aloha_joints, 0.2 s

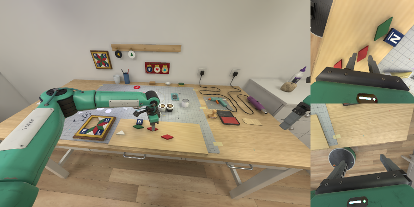R joints 100 90 -75 113 -80 113 -155, 408 -526 262, 0 0 -100, 0 -100 0, 110. L joints 91 22 -100 96 -91 81 1, 574 34 44, 0 0 -100, 95 30 0, 37. Torso joints 618. Base. Camera 141 1 559, 79 3 -61, 3 -100 0
[1.581, 0.381, -1.739, 1.668, -1.580, 1.405, 0.024, 0.33, 1.752, 1.565, -1.309, 1.970, -1.392, 1.979, -2.702, 1.00, 0.618, 0.000, 0.000, 0.000]

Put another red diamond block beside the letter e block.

[1.578, 0.380, -1.740, 1.667, -1.582, 1.403, 0.024, 0.33, 1.752, 1.565, -1.309, 1.969, -1.392, 1.979, -2.702, 1.00, 0.617, 0.000, 0.000, 0.000]
